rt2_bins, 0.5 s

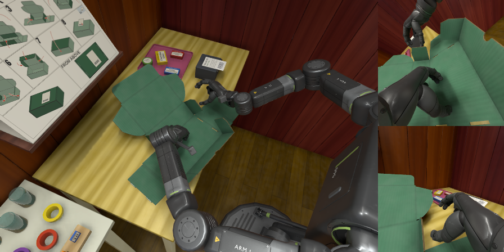R 626 -227 90, 67 23 -71, 66 -62 42, 65, tips 15 7 124, 23 86 125, 6 87 125, -10 40 66, -21 39 60. L 568 8 17, 4 0 -100, -15 99 -1, 68, tips 15 -4 124, 23 -88 125, 6 -86 125, -10 -41 65, -21 -39 59. Base. Camera 276 413 852, 31 -50 -81, -82 -57 4

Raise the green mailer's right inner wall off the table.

0 88 99 145 80 118 185 149 128 137 128 128 119 128 128 120 127 127 128 128 129 128 128 128 128 128 128 128 128 115 128 128 128 128 128 128 128 128 128 128 128 128 128 128 128 128 128 128
